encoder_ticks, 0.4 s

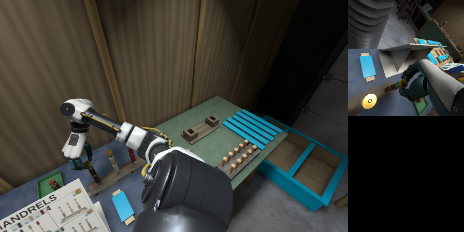R joints 25 43 90 83 -110 -74, 426 -375 1008, 0 0 -100, 0 100 0, 20, tips 15 27 124, 24 62 126, 6 62 125, -10 40 66, -22 39 59. Torso joints 446. Base. Head -79 40. Camera 9 -89 1559, 15 -75 -64, -98 -20 0
2332,2539,3074,2989,802,1205,20,15,27,124,24,62,126,6,62,125,-10,40,66,-22,39,59,446,0,0,2048,1155,2500

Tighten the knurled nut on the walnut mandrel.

2332,2539,3073,2988,802,1205,3,16,38,122,23,57,124,6,56,124,-10,40,63,-21,39,56,446,0,0,2048,1156,2500
